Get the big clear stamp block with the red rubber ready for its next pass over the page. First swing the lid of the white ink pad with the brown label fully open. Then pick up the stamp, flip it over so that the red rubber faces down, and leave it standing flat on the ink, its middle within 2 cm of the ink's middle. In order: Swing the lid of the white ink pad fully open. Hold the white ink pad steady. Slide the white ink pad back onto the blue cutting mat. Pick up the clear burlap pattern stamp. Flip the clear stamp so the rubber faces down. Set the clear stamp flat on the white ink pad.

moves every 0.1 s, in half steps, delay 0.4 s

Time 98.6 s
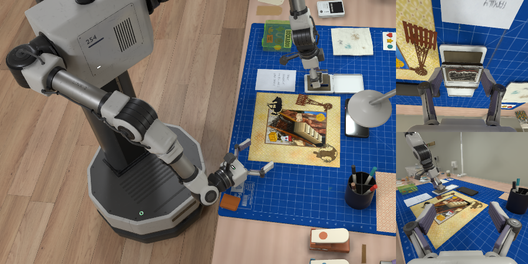C553 R507825464581500558558500419096e422761456 L564851560526597498510499600071e527728590

L498508503
L500514504
L501516503
L499512502
L497506501498498499521
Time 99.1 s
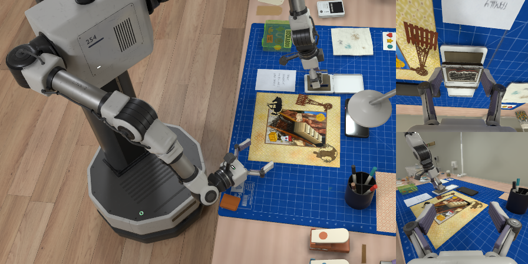C553 R507825464581500558558500419096e422761456 L564851560526597498510500600071e527728589

hold
hold
L497498501
hold
hold
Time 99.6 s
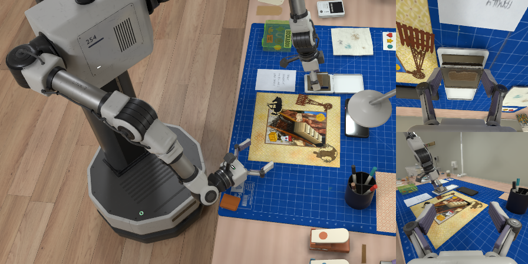C553 R507825464581500558558500419096e422761456 L564855560526596497509501600082e528730587

hold
L494486501
L493470500
L481446500
L467428500
L445418500
L432418499
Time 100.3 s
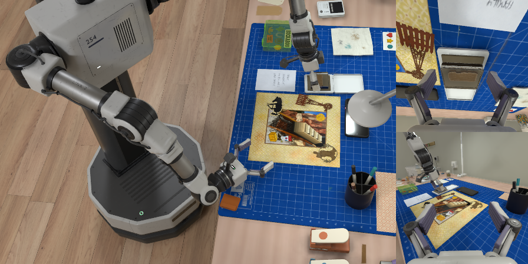C553 R507825464581500558558500419096e422761456 L564854560526596497509501600092e528730588

L437434497
L453454498
L476476501
L490490501
hold
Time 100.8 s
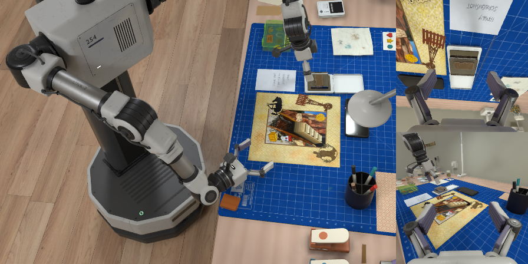C553 R507825464581500558558500419096e422761456 L556838560527596497509501600092e524722605

hold
hold
hold
hold
L498498503
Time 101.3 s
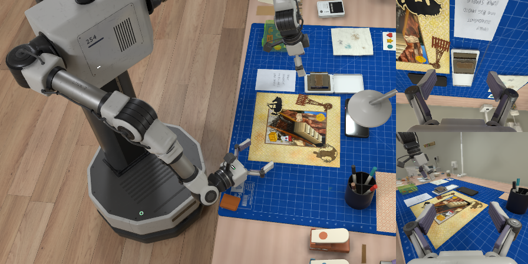C553 R507825464581500558558500419096e422761456 L550832559526596497509501600092e521721612

hold
hold
hold
hold
hold
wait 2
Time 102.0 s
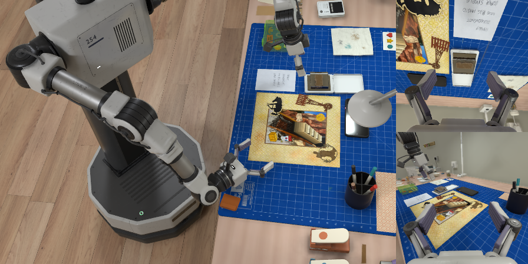C553 R507825464581500558558500419096e422761456 L550833560526596497509501600092e521722613

hold
hold
hold
hold
hold
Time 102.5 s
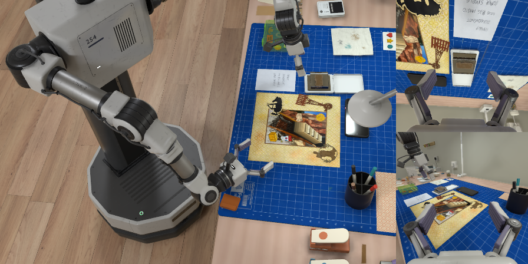C553 R507825464581500558558500419096e422761456 L550833560526596497509501600092e521722613

hold
hold
hold
hold
hold
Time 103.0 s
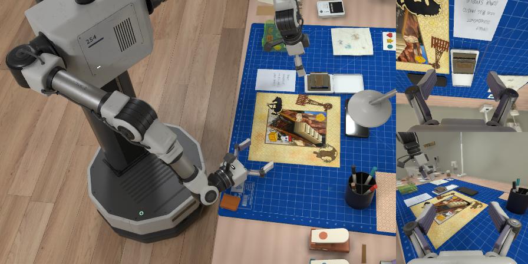C553 R507825464581500558558500419096e422761456 L550833560526596497509501600092e521722613

done
